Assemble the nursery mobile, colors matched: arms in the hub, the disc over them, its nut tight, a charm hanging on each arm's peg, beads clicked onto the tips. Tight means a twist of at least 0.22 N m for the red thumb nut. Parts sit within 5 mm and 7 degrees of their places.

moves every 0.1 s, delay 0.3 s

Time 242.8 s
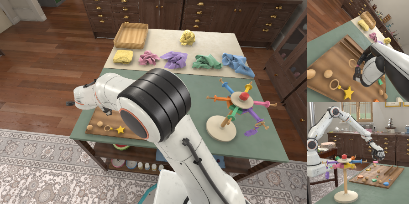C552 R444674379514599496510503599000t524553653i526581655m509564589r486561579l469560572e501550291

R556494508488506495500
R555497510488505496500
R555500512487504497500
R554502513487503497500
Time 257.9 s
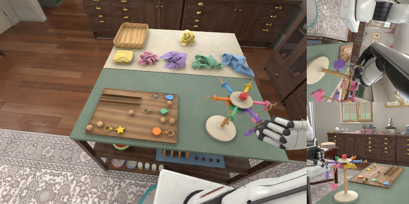C552 R610637329460550577410494458003t525549655i526584656m509562605r486557594l469556585e587541269

R501505496
R502505494
R503504491
R505498485
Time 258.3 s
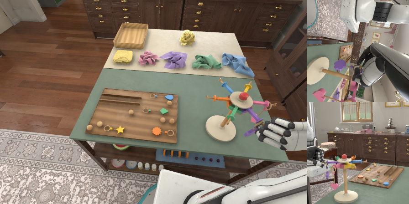C552 R610638328460550577410494458003t525549655i526584656m509562605r486557594l469556585e587541268

R507490481
R505479487
R500474497500501500500
R494483509500502499500
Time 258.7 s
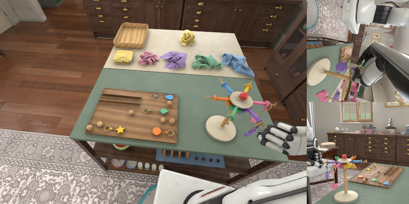C552 R612638323460550577410494458003t525549655i526584656m509562605r486557594l469556585e588542267

R491494517500503499500
R493500513
hold
hold
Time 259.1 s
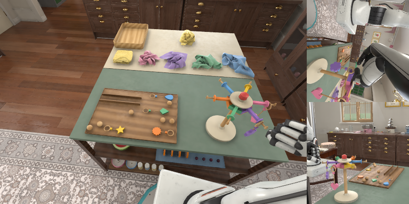C552 R613629322463550578409495460003t525549655i526584656m509562605r486557594l469556585e583539265

hold
R496490501499494497500t500497500i499503500
R491479503497485493500t500495500i499505500
R481477514496476488500
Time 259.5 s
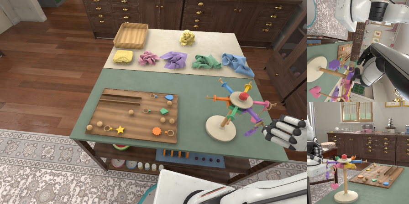C552 R612629325464550579408495461003t525549655i526584656m509562605r486557594l469556585e582538265

R473480527496469485500
R467484536497465483500
R464488540499464483500
R463492542501464484500
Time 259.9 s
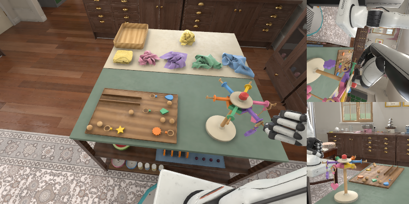C552 R608622327455557569417502444009t525545655i525588656m509562606r486557594l469556585e577536268

R463495544502464485500
R463500544504464487500
R463503544504463489500
R463507543504463490500
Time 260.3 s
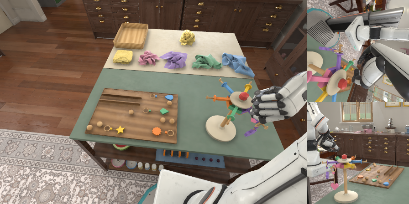C552 R593617342442572538461516409010t525544655i525589656m509562606r486557594l469556585e568536278

R463511543503463491500
R463516541502463492500
R462521539501462492500
R462524535501462492500
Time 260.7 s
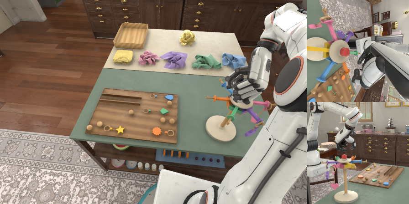C552 R578619360443582506520521404010t525544655i525589656m509562606r486557594l469556585e561540293

R463526531501463493500
R463528528502463493500
R462529526502463493500
R461530523503462493500
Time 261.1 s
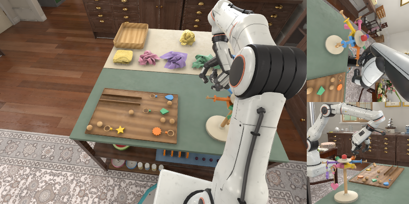C552 R563627376459588475572515433010t525544655i525589656m509562606r486557594l469556585e550549309

R463531521505462494500
R462532519506462496500
R462532518507462498500
R463531517507462499500
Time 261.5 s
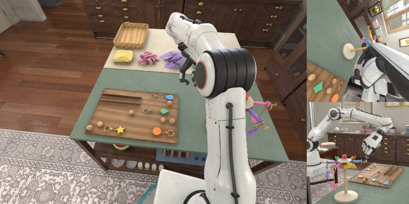C552 R548639388488590458599506484010t525544655i525589656m509562606r486557594l469556585e535554315

R463531516507462501500
R464532516507461503500
R465533517507461504500
R467534517506462506500
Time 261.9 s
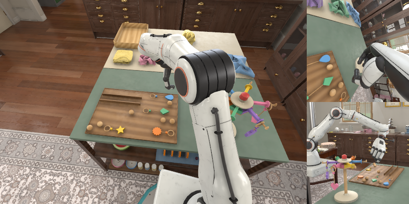C552 R532653398517592464591500542010t525544655i525589656m509562606r486557594l469556585e524553311

R469536517504463507500
R476535515503469506500
R482532513502476506500
R491526509501485506500
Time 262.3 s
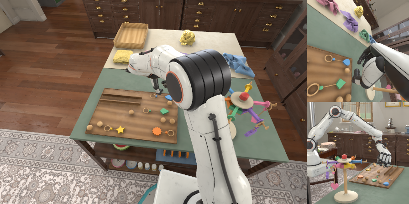C552 R516667407529594484551499586010t525544655i525589656m509562606r486557594l469556585e520550306

R498518506501492504500
R502510503
hold
hold
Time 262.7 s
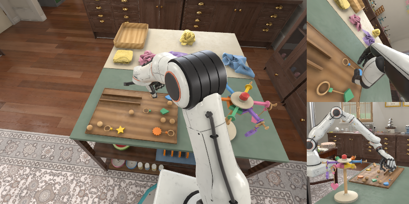C552 R507680414528596495515501599010t525544655i525589656m509562606r486557594l469556585e520553309

hold
hold
hold
R502500498
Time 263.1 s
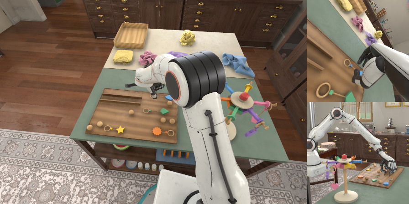C552 R506683415526596496512501599010t525544655i525589656m509562606r486557594l469556585e520553310

R503500498
R503500498
hold
hold
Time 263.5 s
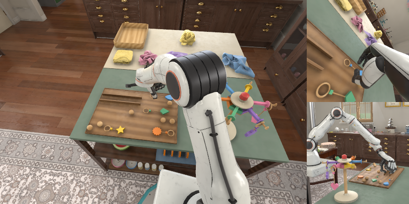C552 R507683415526596496513501599010t525544655i525589656m509562606r486557594l469556585e520553310

hold
hold
hold
hold
hold
R500500499
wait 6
R497506502500500493500
R494512505499499485500
R491516506498499480500
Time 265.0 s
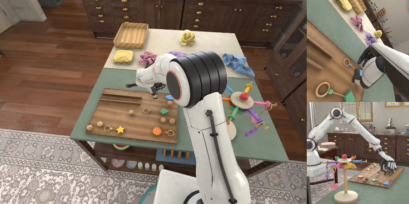C552 R507683415526596496513501599010t525544655i525589656m509562606r486557594l469556585e521553310

R492516507498500478500
R492517507498500477500
R493518507498499478500
R498519505499499481500
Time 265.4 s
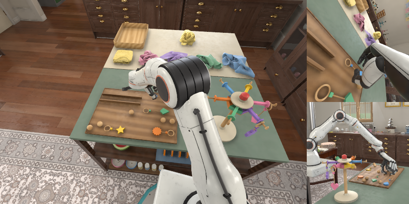C552 R506686417543590494512500599010t525544655i525589656m509562606r486557594l469556585e514561315

R505520503499499485500
R509517501500499492500
R510513500
R507507499
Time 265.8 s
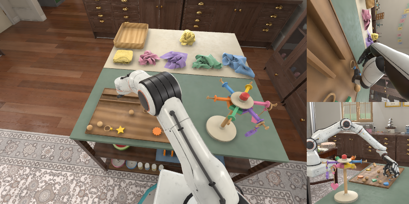C552 R505693420568573491512500599010t525544655i525589656m509562606r486557594l469556585e503579322

hold
R503505498499500499500
Rt501500501i500501501
hold
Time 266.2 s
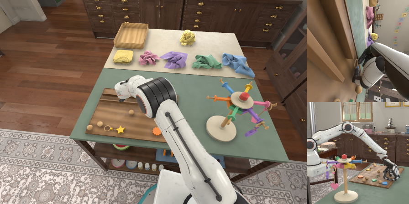C552 R508697421573568492511499599009t524544654i525588656m509562606r486557594l469556585e501584324

Rt501504501i500499501
Rt501505501i500497501
Ri500496501
Rt501503500i500496501
